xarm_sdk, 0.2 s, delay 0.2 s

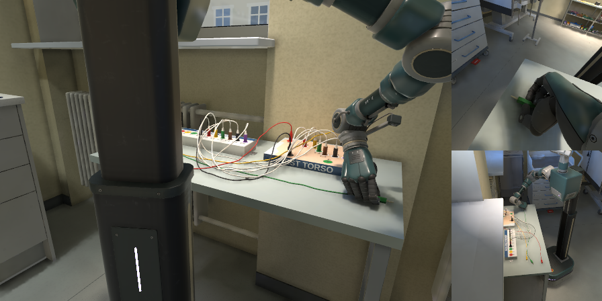R 155 -478 -3, -16 -39 -91, -93 37 0, 0, tips 18 35 106, 19 57 107, 7 43 69, -10 40 62, -21 39 56. Base. Camera -495 -178 338, 94 10 -32, 11 -99 1
arm.set_servo_cartesian([155.3, -477.8, -3.3, 179.9, -24.9, -111.5])
arm.set_gripper_position(4)
arm.move_thumb(18.3, 34.8, 105.7)
arm.move_index(18.6, 57.4, 106.7)
arm.move_middle(6.6, 43.3, 69.5)
arm.move_ring(-9.8, 40.3, 61.9)
arm.move_little(-20.6, 39.3, 56.0)
base.move(0.0, 0.0, 0.0)

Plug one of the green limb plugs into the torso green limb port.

arm.set_servo_cartesian([155.1, -477.9, -3.9, 179.9, -24.9, -111.5])
arm.set_gripper_position(0)
arm.move_thumb(19.4, 48.9, 98.2)
arm.move_index(21.4, 44.5, 100.5)
arm.move_middle(6.6, 43.3, 64.5)
arm.move_ring(-9.8, 40.8, 57.7)
arm.move_little(-20.7, 39.7, 53.3)
